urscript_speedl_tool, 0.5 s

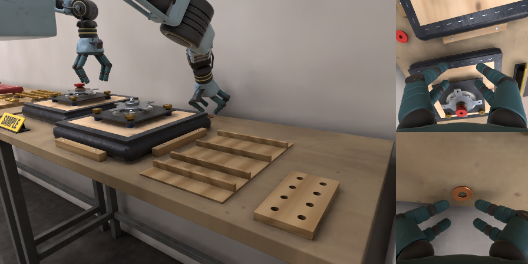R 43 237 1015, 19 90 39, -89 -1 45, 37, tips 19 -26 111, 19 27 111, -19 27 111, -19 -27 112. L -365 105 1004, 0 100 0, -75 0 -66, 49, tips 18 33 131, 19 -33 131, -19 -33 131, -19 33 131. Base. Camera 255, -1 30 95, 100 3 0

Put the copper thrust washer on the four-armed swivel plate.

speedl(in_tool([0.009, 0.000, 0.015, 0.02, -0.01, -0.01]), a=5) # right
rq_move(171) # right
set_thumb([0.000, 0.000, 0.000]) # right
set_index([0.000, 0.000, 0.000]) # right
set_middle([0.000, 0.000, 0.000]) # right
set_ring([0.000, 0.000, 0.000]) # right
speedl(in_tool([0.000, 0.000, 0.000, 0.00, 0.00, 0.00]), a=5) # left
rq_move(143) # left
set_thumb([0.000, 0.000, 0.000]) # left
set_index([0.000, 0.000, 0.000]) # left
set_middle([0.000, 0.000, 0.000]) # left
set_ring([0.000, 0.000, 0.000]) # left
set_base([0.000, 0.000, 0.000])
